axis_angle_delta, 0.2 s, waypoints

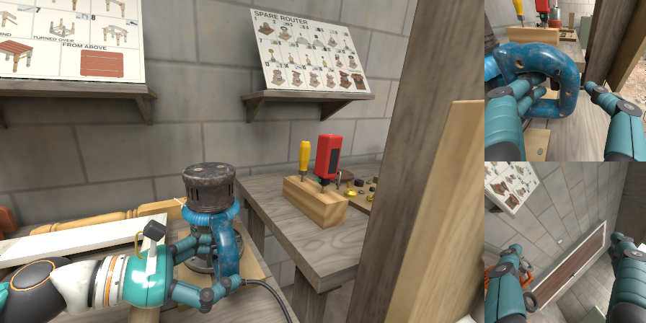R 461 -519 1157, 89 -20 41, -45 -47 76, 126, tips 0 -75 146, 12 74 147, -12 74 147. L 447 37 790, 39 -90 -20, -92 -39 -1, 57, tips 0 37 145, 12 -36 146, -12 -36 147. Base. Head 1 16. Camera 199 2 1043, 96 2 -27, 2 -100 0

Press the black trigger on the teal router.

right position: 0.0 0.0 0.0; thumb: 0.0 0.0 0.0; index: 0.0 0.0 0.0; middle: 0.0 0.0 0.0
left position: 0.0 0.0 0.0; gripper: 5.6; thumb: 0.0 0.0 0.0; index: 0.0 0.0 0.0; middle: 0.0 0.0 0.0
base: 0.0 0.0 0.0
